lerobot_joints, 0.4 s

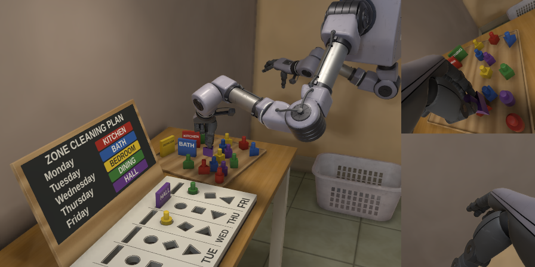R joints -13 19 128 155 49 -160, 482 -303 211, 52 -44 -74, 82 1 57, 96, tips 15 -12 123, 26 105 124, 5 106 125, -16 106 122, -40 102 103. L joints -6 46 112 72 -71 -43, 412 366 139, 0 -1 -100, -55 83 -1, 8, tips 15 -36 124, 22 -60 125, 5 -58 125, -12 -43 56, -28 -40 51. Torso joints 569. Base. Camera -326 1542 745, 51 -77 -38, -83 -55 0
{"right_j1.pos": -13.4, "right_j2.pos": 18.7, "right_j3.pos": 128.3, "right_j4.pos": 155.3, "right_j5.pos": 49.3, "right_j6.pos": -160.2, "right_grip.pos": 100, "right_thumb_x.pos": 15.0, "right_thumb_y.pos": -12.0, "right_thumb_z.pos": 123.1, "right_index_x.pos": 25.9, "right_index_y.pos": 105.4, "right_index_z.pos": 124.4, "right_middle_x.pos": 5.0, "right_middle_y.pos": 106.3, "right_middle_z.pos": 125.3, "right_ring_x.pos": -16.1, "right_ring_y.pos": 106.2, "right_ring_z.pos": 121.7, "right_little_x.pos": -39.7, "right_little_y.pos": 102.0, "right_little_z.pos": 103.2, "left_j1.pos": -6.2, "left_j2.pos": 46.4, "left_j3.pos": 111.8, "left_j4.pos": 71.6, "left_j5.pos": -70.7, "left_j6.pos": -43.0, "left_grip.pos": 8, "left_thumb_x.pos": 14.9, "left_thumb_y.pos": -36.4, "left_thumb_z.pos": 124.0, "left_index_x.pos": 21.6, "left_index_y.pos": -59.7, "left_index_z.pos": 125.0, "left_middle_x.pos": 5.0, "left_middle_y.pos": -58.2, "left_middle_z.pos": 125.4, "left_ring_x.pos": -11.8, "left_ring_y.pos": -42.8, "left_ring_z.pos": 55.5, "left_little_x.pos": -27.8, "left_little_y.pos": -40.4, "left_little_z.pos": 50.8, "t1.pos": 568.9, "forward.pos": 0.0, "left.pos": 0.0, "turn_left.pos": 0.0}

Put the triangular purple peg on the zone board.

{"right_j1.pos": -13.4, "right_j2.pos": 18.5, "right_j3.pos": 128.3, "right_j4.pos": 155.0, "right_j5.pos": 49.3, "right_j6.pos": -160.3, "right_grip.pos": 100, "right_thumb_x.pos": 15.0, "right_thumb_y.pos": -12.0, "right_thumb_z.pos": 123.1, "right_index_x.pos": 25.9, "right_index_y.pos": 105.4, "right_index_z.pos": 124.4, "right_middle_x.pos": 5.0, "right_middle_y.pos": 106.3, "right_middle_z.pos": 125.3, "right_ring_x.pos": -16.1, "right_ring_y.pos": 106.2, "right_ring_z.pos": 121.8, "right_little_x.pos": -39.7, "right_little_y.pos": 102.0, "right_little_z.pos": 103.2, "left_j1.pos": -12.8, "left_j2.pos": 64.5, "left_j3.pos": 102.7, "left_j4.pos": 99.2, "left_j5.pos": -68.4, "left_j6.pos": -72.1, "left_grip.pos": 0, "left_thumb_x.pos": 16.9, "left_thumb_y.pos": -55.1, "left_thumb_z.pos": 117.0, "left_index_x.pos": 20.6, "left_index_y.pos": -50.8, "left_index_z.pos": 122.0, "left_middle_x.pos": 5.0, "left_middle_y.pos": -48.4, "left_middle_z.pos": 121.1, "left_ring_x.pos": -11.6, "left_ring_y.pos": -42.5, "left_ring_z.pos": 55.8, "left_little_x.pos": -27.6, "left_little_y.pos": -40.5, "left_little_z.pos": 50.8, "t1.pos": 568.9, "forward.pos": 0.1, "left.pos": 0.0, "turn_left.pos": 0.0}
